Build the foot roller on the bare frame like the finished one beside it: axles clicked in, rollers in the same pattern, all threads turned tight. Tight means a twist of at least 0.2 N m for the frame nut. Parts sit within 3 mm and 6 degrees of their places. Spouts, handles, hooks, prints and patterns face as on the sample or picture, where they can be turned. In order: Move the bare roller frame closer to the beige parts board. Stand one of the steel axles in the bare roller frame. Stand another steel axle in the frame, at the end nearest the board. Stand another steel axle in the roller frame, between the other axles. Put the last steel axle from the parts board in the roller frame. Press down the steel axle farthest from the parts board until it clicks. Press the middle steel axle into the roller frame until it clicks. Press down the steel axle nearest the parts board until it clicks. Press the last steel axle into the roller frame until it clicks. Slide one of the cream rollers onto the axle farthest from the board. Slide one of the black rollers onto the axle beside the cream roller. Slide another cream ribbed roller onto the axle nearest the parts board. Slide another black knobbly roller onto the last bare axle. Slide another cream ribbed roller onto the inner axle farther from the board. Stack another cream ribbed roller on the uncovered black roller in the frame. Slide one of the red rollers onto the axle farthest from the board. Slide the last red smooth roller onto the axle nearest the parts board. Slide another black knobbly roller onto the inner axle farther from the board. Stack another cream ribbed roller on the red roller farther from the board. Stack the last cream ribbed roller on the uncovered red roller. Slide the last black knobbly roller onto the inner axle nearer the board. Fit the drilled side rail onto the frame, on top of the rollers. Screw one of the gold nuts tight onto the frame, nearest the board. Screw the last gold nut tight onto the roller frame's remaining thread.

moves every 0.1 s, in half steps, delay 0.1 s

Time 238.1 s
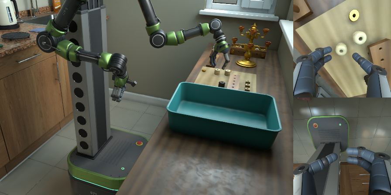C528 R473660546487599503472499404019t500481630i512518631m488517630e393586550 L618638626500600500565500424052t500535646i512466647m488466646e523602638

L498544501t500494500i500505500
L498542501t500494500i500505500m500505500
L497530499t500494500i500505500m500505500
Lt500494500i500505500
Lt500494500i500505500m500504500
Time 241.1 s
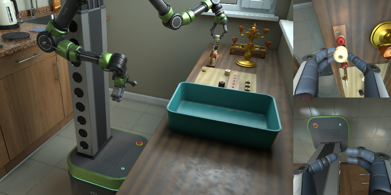C528 R473660546487599503472499404019t500481630i512518631m488517630e393586550 L631613704500600499584500446026t500519645i512476647m488477646e545582671

hold
hold
hold
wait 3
L498502497
L498510497
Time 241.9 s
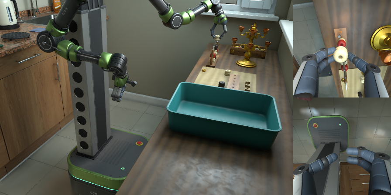C528 R473660546487599503472499404019t500481630i512518631m488517630e393586550 L632613706500600500585500447026t500519645i512476647m488477646e546581672

L498518497
L499528498
L497542499
L497552499
L496552498
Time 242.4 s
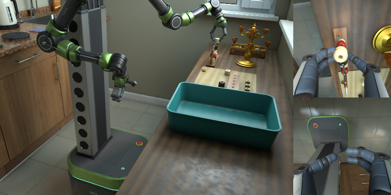C528 R473660546487599503472499404019t500481630i512518631m488517630e393586550 L632619706500600500585500447026t500519645i512476647m488477646e545582671

L499544498
L499526498
L497512499
hold
hold
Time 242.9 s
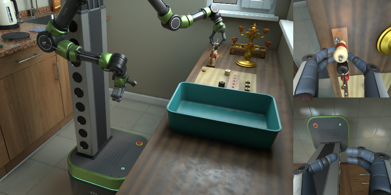C528 R473660546487599503472499404019t500481630i512518631m488517630e393586550 L632627706500600500585500447026t500520645i512476647m488477646e544583670

hold
L499494498t500491497i500509497m500508497
Lt500497499i500503499m500503499
L499490498t500501500i500499500m500499500
L497490499t500502500i500498500m500498500
L497482499t500503500i500497500m500497500
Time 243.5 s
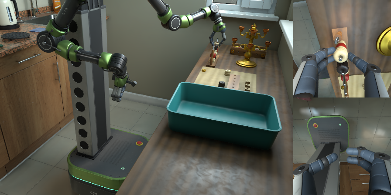C528 R473660546487599503472499404019t500481630i512518631m488517630e393586550 L632626706500600500585500447029t500521645i512475647m488476646e544583670

L497470499t500504500i500496500m500496500
L498438497500502500500t500513500i500490500m500489500
L499414491i500493500m500492500
L499416467500504500500m500495500
L500442440500504500500t500503500
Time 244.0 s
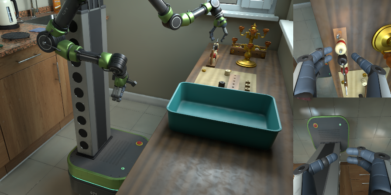C528 R473660546487599503472499404019t500481630i512518631m488517630e393586550 L632616705500600500585500447050t500533645i512467647m488467646e545582671

L500480406498506501500
L502508385500506500500
L503526372500506500500
L503532368500504500500
L503532368498504501500
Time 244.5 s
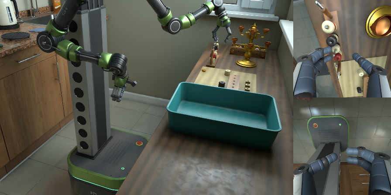C528 R473660546487599503472499404019t500481630i512518631m488517630e393586550 L632614684500600500582500443052t500535645i512466647m488466646e544587662

L503532368500504500500
L503532368500506500500
L503532368
L503532368500506500500
L503532368
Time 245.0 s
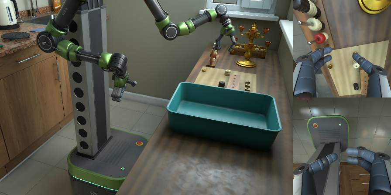C528 R473660546487599503472499404019t500481630i512518631m488517630e393586550 L633621656500600500580500441052t500535645i512466647m488466646e539593650

L503532368499506498500
L502534371
L501546384497506499500
L500558403
L499560438500504500500
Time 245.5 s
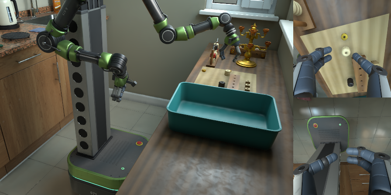C528 R473660546487599503472499404019t500481630i512518631m488517630e393586550 L633629629500600500578500438052t500535645i512466647m488466646e536595639

L499550469
L499530491
hold
hold
hold
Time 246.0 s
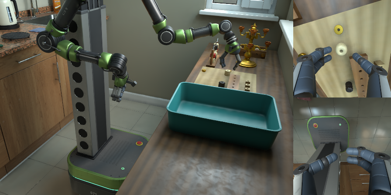C528 R473660546487599503472499404019t500481630i512518631m488517630e393586550 L633638623500600500577500437052t500535645i512466647m488466646e535596636

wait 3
L498498501
hold
hold
L498520501t500495500i500505500m500505500
L498540501
L498548501t500495500i500505500
L497538499t500495500i500505500m500504500
L497522499499502498500t500495500i500506500m500504500
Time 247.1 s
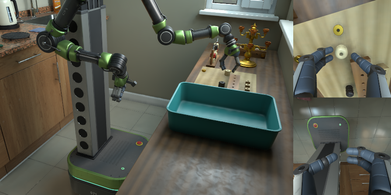C528 R473660546487599503472499404019t500481630i512518631m488517630e393586550 L634643623500600500577500437043t500531646i512470647m488470646e534597636

Lt500495500i500506500m500504500
Lt500495500i500506500m500504500
L498498501500500500500t500495500i500506500m500504500
Lt500495500i500506500m500504501
L500496500t500501500i500501500m500504501
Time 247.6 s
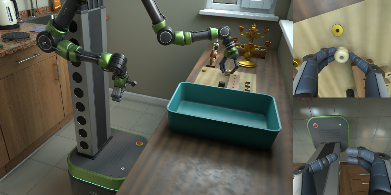C528 R473660546487599503472499404019t500481630i512518631m488517630e393586550 L633646623500600499577499436030t500524646i512478647m488476646e534597636

L497484499t500499499i500502499m500500501
L498464501t500493498i500506498m500503499
L497430507t500487496i500509497m500506497
L494400516t500485495i500512496m500510496
L489382534500502500500
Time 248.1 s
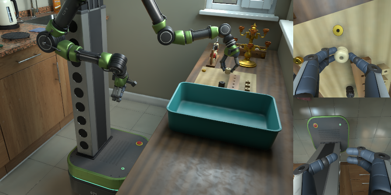C528 R473660546487599503472499404019t500481630i512518631m488517630e393586550 L633641624500600500577500436027t500522645i512479647m488478647e534597636

L482380553
L476392576t500488496
L471408594500502500500
L468428610
L465444620501504502500
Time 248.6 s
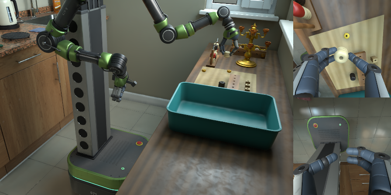C528 R473660546487599503472499404019t500481630i512518631m488517630e393586550 L630618636501600500576499435026t500521645i512479647m488478646e537595641

L463460628
L462472629t500489497i500511497m500508498
L462486627t500492498i500509497m500506498
L464498618500502500500
L474512590
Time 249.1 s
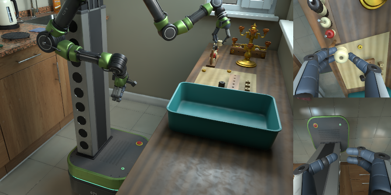C528 R473660546487599503472499404019t500481630i512518631m488517630e393586550 L624610663500600500575500434026t500522645i512479647m488478646e537594652

L483522557500502500500
L491520526
hold
hold
hold
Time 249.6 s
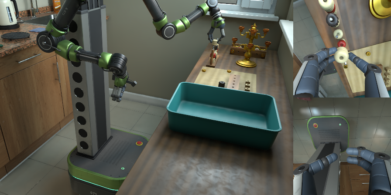C528 R473660546487599503472499404019t500481630i512518631m488517630e393586550 L620613675500600499574500433027t500522645i512479647m488478646e535594657

hold
hold
hold
L498498497
hold
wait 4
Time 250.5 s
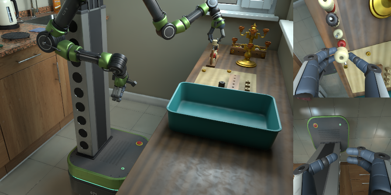C528 R473660546487599503472499404019t500481630i512518631m488517630e393586550 L620613675500600500574500433027t500522645i512479647m488478646e535594656

hold
L497502499
L497510499
L497518499
L497528499
L497542499
L497554499
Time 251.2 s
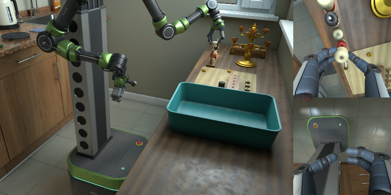C528 R473660546487599503472499404019t500481630i512518631m488517630e393586550 L620617675500600500574500433027t500522645i512479647m488478646e534594656

L497552499
L497544499
L497526499
hold
hold
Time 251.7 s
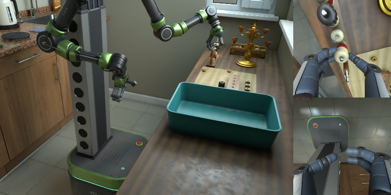C528 R473660546487599503472499404019t500481630i512518631m488517630e393586550 L620627675500600500574500433027t500522645i512479647m488478646e531596655

L499498498
hold
Lt500493498i500506498m500505498
L497496499t500498500i500502500m500502500
L497494499t500501500i500499500m500499500
L497492499t500502500i500498500m500498500
L499490498t500503500i500497500m500497500
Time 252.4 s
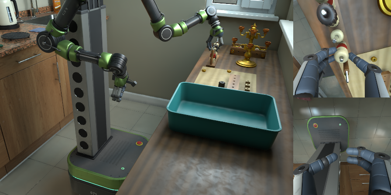C528 R473660546487599503472499404019t500481630i512518631m488517630e393586550 L620626675500600500574500433029t500523646i512478647m488477646e531596655

L499482498t500504500i500496500m500496500
L499470498500502500500t500511500i500489500m500490500
L498442497500510500500m500492500
L497416492500520500500m500494500
L496414469500526500500
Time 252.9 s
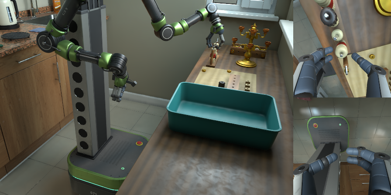C528 R473660546487599503472499404019t500481630i512518631m488517630e393586550 L620620675500600500572500431049t500534646i512468647m488468646e533596655

L495432443500530500500
L492468409500530500500
L492494387500532500500
L489514372498530501500
L489518368498530501500
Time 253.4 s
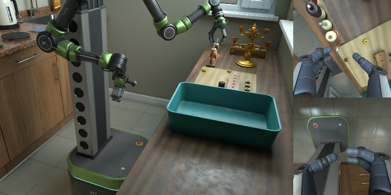C528 R473660546487599503472499404019t500481630i512518631m488517630e393586550 L619611660500600500556500417052t500535646i512466647m488467646e536594653

L489520368498530501500
L491518369500530500500
L491520369500530500500
L491518369500530500500
L490518370500530500500
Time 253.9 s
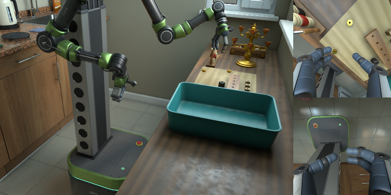C528 R473660546487599503472499404019t500481630i512518631m488517630e393586550 L617615631500600500536500407052t500535646i512466647m488467646e534597642

L490520370497530499500
L490520370497530499500
L490520370497530499500
L490518370500530500500
L490520370500530500500
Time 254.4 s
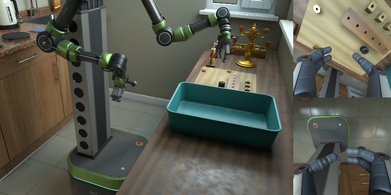C528 R473660546487599503472499404019t500481630i512518631m488517630e393586550 L615620603500600500514500401052t500535646i512466647m488467646e533597632

L490524374500530500500
L491536383499530498500
L491558412499530498500
L494578444497528499500
L497576473498522501500
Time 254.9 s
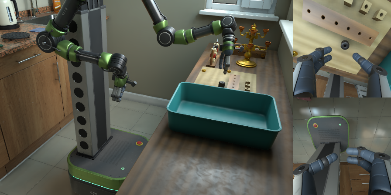C528 R473660545487599503472499404019t500481630i512518631m488517630e393586550 L613628579500600501492501400052t500535646i512466647m488467646e535595623

L497560492498514501500
L499532498
L498514501499502498500
hold
hold
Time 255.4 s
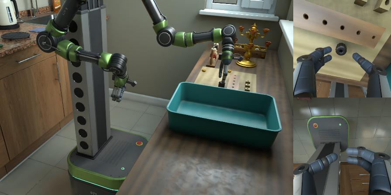C528 R473660546487599503472499404019t500481630i512518631m488517630e393586550 L612638577499600500484500401052t500535646i512466647m488467646e535595622

hold
hold
hold
L499498503
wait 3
L498520501t500496500i500505500m500504500
